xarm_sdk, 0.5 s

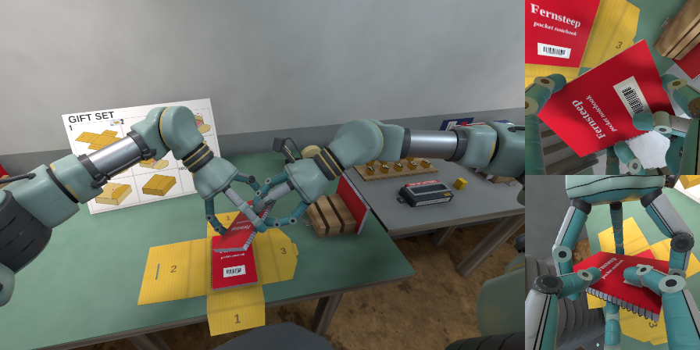R 416 -171 186, 16 78 -61, 43 -61 -66, 33, tips 0 -25 146, 21 12 146, -21 13 147. L 434 -148 160, -45 -44 -78, 64 -77 6, 122, tips 0 69 147, 60 -34 147, -60 -34 147. Base. Camera 105 -37 553, 72 -31 -62, -40 -92 0
right.set_servo_cartesian([416.3, -171.2, 185.5, -132.7, -25.7, 10.0])
right.set_gripper_position(199)
right.move_thumb(0.0, -24.7, 146.1)
right.move_index(21.3, 11.9, 146.4)
right.move_middle(-21.3, 12.8, 146.6)
left.set_servo_cartesian([433.5, -148.0, 160.4, 175.3, 38.9, 36.6])
left.set_gripper_position(731)
left.move_thumb(0.0, 69.3, 147.1)
left.move_index(59.9, -33.8, 146.7)
left.move_middle(-60.1, -34.1, 146.8)
base.move(0.0, 0.0, 0.0)

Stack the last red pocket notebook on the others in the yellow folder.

right.set_servo_cartesian([397.9, -220.8, 219.1, -130.8, -23.4, 2.2])
right.set_gripper_position(201)
right.move_thumb(0.0, -24.0, 146.0)
right.move_index(21.5, 11.5, 146.5)
right.move_middle(-21.6, 12.9, 146.6)
left.set_servo_cartesian([439.1, -133.4, 142.6, 177.1, 35.1, 41.4])
left.set_gripper_position(641)
left.move_thumb(0.0, 60.0, 148.2)
left.move_index(43.9, -26.8, 148.7)
left.move_middle(-45.1, -27.1, 148.8)
base.move(0.1, 0.0, 0.0)
